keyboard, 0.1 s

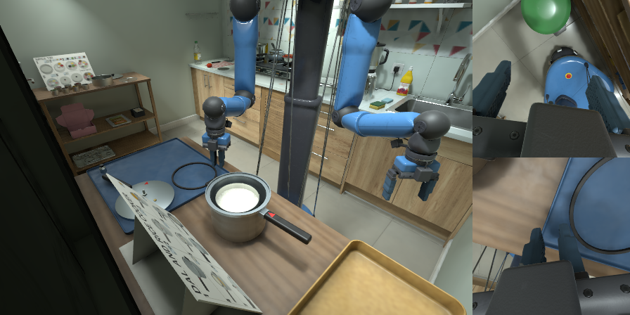R -80 513 769, 0 100 -4, -95 2 30, 20. L 498 489 545, 2 100 -7, -100 2 7, 94. Base. Camera 620, -1 54 84, 100 2 0

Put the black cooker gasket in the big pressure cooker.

R> a6 f9 w9 i1
